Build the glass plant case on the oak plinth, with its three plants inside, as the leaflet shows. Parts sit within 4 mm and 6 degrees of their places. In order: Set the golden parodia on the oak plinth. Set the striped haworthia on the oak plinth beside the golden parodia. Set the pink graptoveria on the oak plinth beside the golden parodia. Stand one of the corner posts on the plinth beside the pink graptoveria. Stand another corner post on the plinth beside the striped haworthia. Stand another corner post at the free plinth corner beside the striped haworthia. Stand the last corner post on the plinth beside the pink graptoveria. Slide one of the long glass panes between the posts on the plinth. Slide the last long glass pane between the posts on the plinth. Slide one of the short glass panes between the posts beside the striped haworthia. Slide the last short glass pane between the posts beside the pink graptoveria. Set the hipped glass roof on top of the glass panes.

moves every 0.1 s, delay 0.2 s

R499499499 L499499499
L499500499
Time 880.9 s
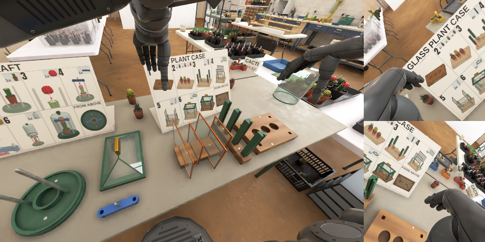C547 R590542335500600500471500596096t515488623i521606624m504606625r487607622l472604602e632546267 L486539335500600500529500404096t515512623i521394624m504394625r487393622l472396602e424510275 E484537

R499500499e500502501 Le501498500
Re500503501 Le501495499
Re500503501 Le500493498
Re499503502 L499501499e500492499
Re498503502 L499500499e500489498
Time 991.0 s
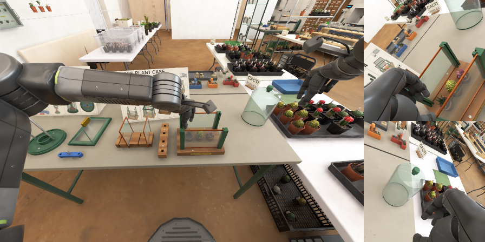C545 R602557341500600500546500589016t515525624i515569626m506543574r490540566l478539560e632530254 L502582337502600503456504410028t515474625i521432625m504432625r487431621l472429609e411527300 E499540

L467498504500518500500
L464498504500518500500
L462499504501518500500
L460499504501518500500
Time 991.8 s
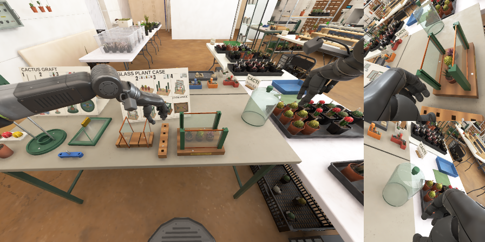C545 R603557340500600500546500589016t515525624i515569626m506543574r490540566l478539560e632530254 L471582341505600504416507446028t515474625i521432625m504432625r487431621l472429609e384539282 E499540

L463502504500518500500
L465503504501519500500
L467504504501519500500
L466505504500518499500e498507498
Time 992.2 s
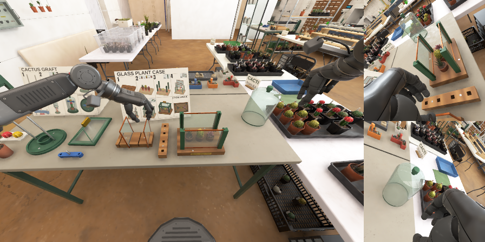C545 R603557340500600500546500589016t515525624i515569626m506543574r490540566l478539560e632530254 L455583343507600503405507471028t515474625i521432625m504432625r487431621l472429609e379545278 E499540

L464507504500518499500e500504500
L461512504500517500500
L462515504500516500500
L471515503500513500500
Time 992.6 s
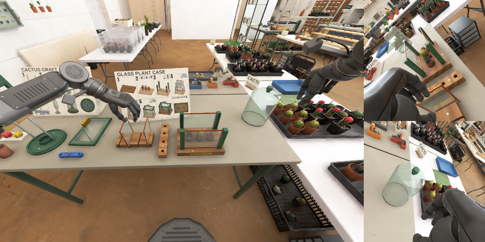C545 R603557341500600501546500589016t515525624i515569626m506543574r490540566l478539560e632530254 L439587345509600501400509497028t515474625i521432625m504432625r487431621l472429609e379549278 E499540

L483510502501509500500
L492504501
L498500500500501501500
L500499499
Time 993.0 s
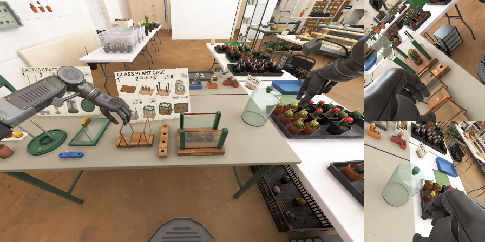C545 R603557341500600500546500589016t515525624i515569626m506543574r490540566l478539560e633530254 L431592346510600500401510511028t515474625i521432625m504432625r487431621l472429609e380552279 E499540

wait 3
L500499499
hold
hold
L501505499t500493500i500505500m500505500r500504500l500505500
L502511499
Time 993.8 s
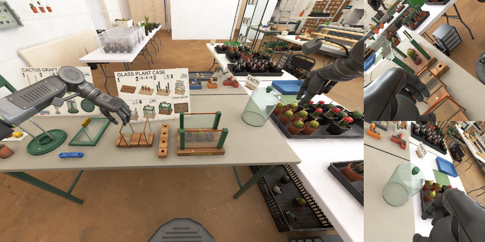C545 R603557341500600500546500589016t515525624i515569626m506543574r490540566l478539560e632530254 L431592346509600500401509511028t515474625i521432625m504432625r487431621l472429609e380551279 E499540

L501518499i500505500m500505500r500504500l501506500
L500521499t500494500i500505500m500505500r500504500l501506500
L500518499t500495500i500505500m500505500r500504500l500506500
L500513499t500494500i500505500m500505500r500504500l500506500
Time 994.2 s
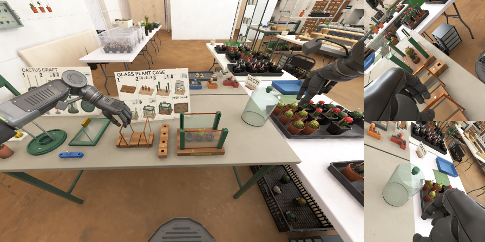C545 R603557341500600500546500589016t515525624i515569626m506543574r490540566l478539560e632530254 L431598346509600500401509511016t515468625i521437625m504437625r487435621l472435609e380555279 E499540

L500506499t500494500i500505500m500505500r500504500l500506500
Lt500494500i500505500m500505500r500504500l500506500
Li500506500m500505500r500504500l500506500
Lt500498499i500502500r500505500
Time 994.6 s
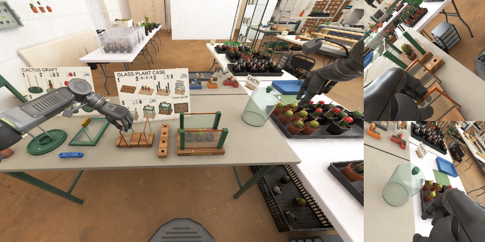C545 R603557341500600500546500589016t515525624i515569626m506543574r490540566l478539560e632530254 L431603346509600500401509511003t515461625i521443626m504444626r487441621l472443610e380556279 E499540

Lt500493497i499503498m500500499r500508500
Lt501488496i499505498m500500499
Lt501487496i499505498m500501499
Lt501489496i500506498m500503499l500501500
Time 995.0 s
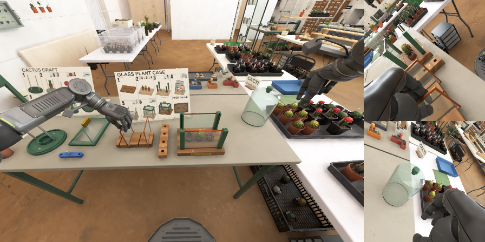C545 R603557341500600500546500589016t515525624i515569626m506543574r490540566l478539560e632530254 L431603346509600500401509511000t515460625i521444626m504446625r487448622l472447610e380556279 E499540

L500497499i500507497
L500490499e500493501
L500480499r501502499
L503471499
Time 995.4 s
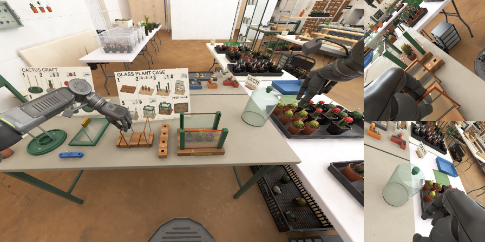C545 R603557341500600500546500589016t515525624i515569626m506543574r490540566l478539560e632530254 L431603346509600500401509511000t515459625i521444626m504446625r487449622l472448610e380555279 E499540

L508466499
L516461499500501500500
L523457498e508482509
L528456498500500501500e510480510
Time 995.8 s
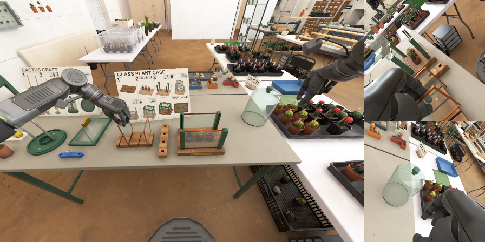C545 R603557341500600500546500589016t515525624i515569626m506543574r490540566l478539560e633530254 L434590346509600500401509511000t515459624i521444625m504446625r487449622l472448610e381550281 E499540

L531457498e513480512
L534461498e516481514
L538466498e517483513
L543473498500500500500e520485515
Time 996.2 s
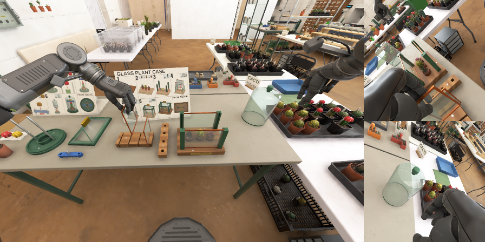C545 R603557341500600500546500589016t515525624i515569626m506543574r490540566l478539560e632530254 L446572345508600500401508511000t515459624i521444625m504446625r487449622l472448610e387541286 E499540

L546477497500500501500
L548483497
L549487498
L549491498e528490515
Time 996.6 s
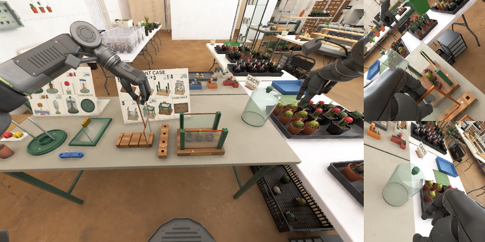C545 R603557341500600500546500589016t515525624i515569626m506543574r490540566l478539560e632530254 L466561345506600500401506511000t515459624i521444625m504446625r487449622l472448610e397536293 E499540

L549493497501500500500e530489515
L549493497e532490514
L545495497500500500500e532493513
L531502498e523496509
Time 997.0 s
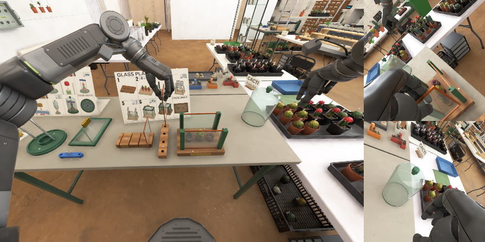C545 R602557341500600500546500589016t515525624i515569626m506543574r490540566l478539560e632530254 L488558345506600500401506511000t515459624i521444625m504446625r487449622l472448610e410531300 E499540

L515509498
L503513499
L498510499
L498505499
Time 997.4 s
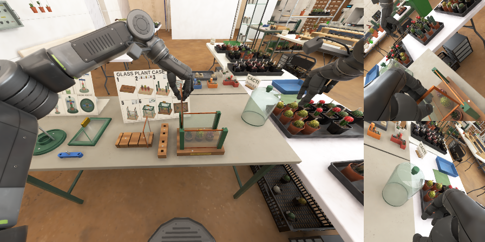C545 R602557340500600500546500589016t515525624i515569626m506543574r490540566l478539560e632530254 L499559344505600499401505511000t515459624i521444625m504446625r487449622l472448610e415531302 E499540

hold
hold
hold
L498501499502501500500
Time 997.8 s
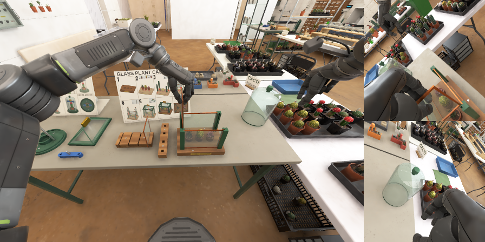C545 R602557340500600500546500589016t515525624i515569626m506543574r490540566l478539560e632530254 L499562344506600500401506511000t515459624i521444625m504446625r487449622l472448610e415532303 E499540

L498503499502502501500
L498504499t500490497m500501499
L499504499501501500500
L499504499
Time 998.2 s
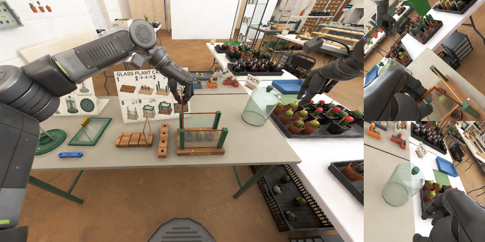C545 R602557340500600500546500589016t515525624i515569626m506543574r490540566l478539560e632530254 L499563345505600501401505513000t515459624i521444625m504446625r487449622l472448610e415532303 E499540

L499503499
L499502499
hold
hold
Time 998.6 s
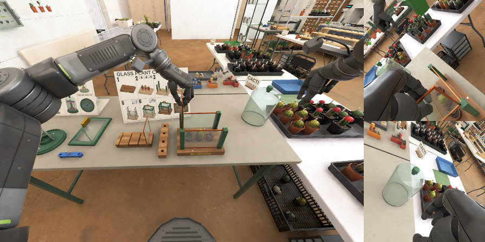C545 R602557340500600500546500589016t515525624i515569626m506543574r490540566l478539560e632530254 L499565345505600502401505514000t515459625i521444625m504446625r487449622l472448610e414534303 E499540

hold
L499507498
L499517498
L498528499
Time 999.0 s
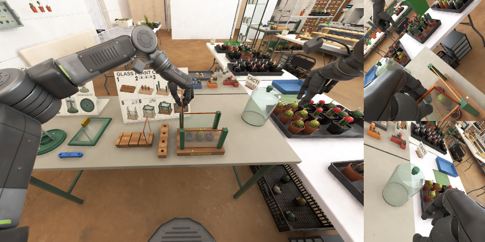C545 R602557340500600500546500589016t515525624i515569626m506543574r490540566l478539560e632530254 L499568344505600502401505514000t515459625i521444625m504446625r487449622l472448610e414534303 E499540

L498536500e497516502
L499541499e496517501
L499542498e498519502
L499537499e498519501
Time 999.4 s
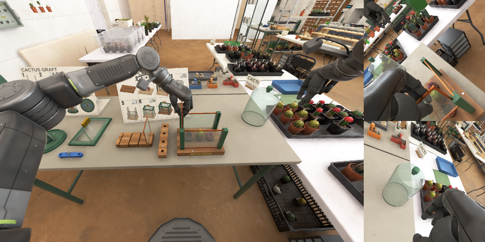C545 R602557341500600500546500589016t515525624i515569626m506543574r490540566l478539560e632530254 L499582345505600502401505514000t515459625i521444625m504446625r487449622l472448610e412542303 E499540

L499529499e499515501
L499521499
L499512499
hold
